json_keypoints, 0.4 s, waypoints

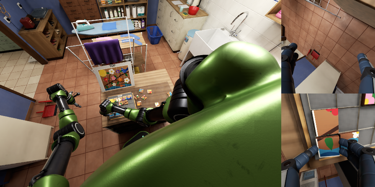R 481 35 51, -9 -21 -97, -39 -89 22, 43, tips 0 -30 145, 12 31 146, -12 31 146. L 728 221 213, 48 0 -88, -88 0 -48, 126, tips 0 75 145, 12 -74 147, -12 -74 147. Base. Head -37 61. Camera 88 -38 987, 38 -29 -88, -60 -80 0
{"right": {"points": [492.2, 59.5, 168.1, 493.7, 63.1, 44.1, 469.2, 6.5, 58.2], "thumb": [0.0, -29.8, 145.0], "index": [11.5, 30.6, 146.5], "middle": [-11.5, 30.7, 146.3]}, "left": {"points": [670.4, 221.6, 318.9, 663.5, 221.5, 178.6, 791.8, 221.5, 248.3], "thumb": [0.0, 75.2, 145.4], "index": [11.5, -74.1, 146.5], "middle": [-11.5, -74.1, 146.5]}, "base": [0.0, 0.0, 0.000], "head": [-0.641, 1.069]}

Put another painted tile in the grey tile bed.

{"right": {"points": [492.0, 59.3, 172.5, 495.1, 66.4, 47.6, 467.8, 3.2, 63.3], "thumb": [0.0, -34.3, 145.0], "index": [11.5, 34.7, 146.5], "middle": [-11.5, 34.8, 146.4]}, "left": {"points": [669.9, 220.7, 318.8, 663.0, 220.8, 178.5, 791.4, 220.6, 248.3]}, "base": [0.3, 0.4, 0.000], "head": [-0.640, 1.068]}
